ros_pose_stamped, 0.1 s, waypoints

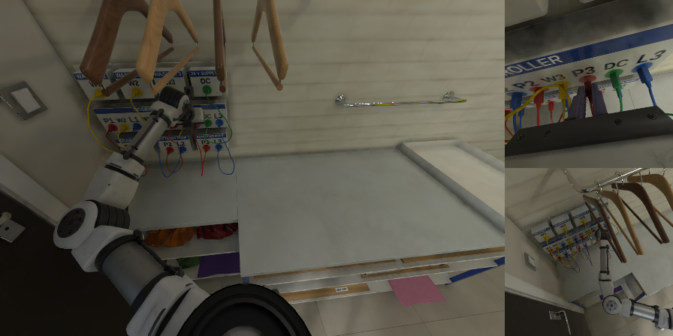R 932 164 271, 71 -1 -70, 0 -100 0, 12. Base. Camera 252 -9 611, 74 -8 -67, -11 -99 0
pose: {position: {x: 0.9318, y: 0.1635, z: 0.2714}, orientation: {x: 0.923, y: -0.001, z: 0.385, w: 0.003}}
gripper: {position: 0.0120}
base: {forward: 0.0000, left: 0.0000, turn_left: 0.000}

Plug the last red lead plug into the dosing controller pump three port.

pose: {position: {x: 0.9466, y: 0.1631, z: 0.2710}, orientation: {x: 0.923, y: -0.004, z: 0.385, w: 0.002}}
gripper: {position: 0.0000}
base: {forward: 0.0001, left: 0.0003, turn_left: 0.000}
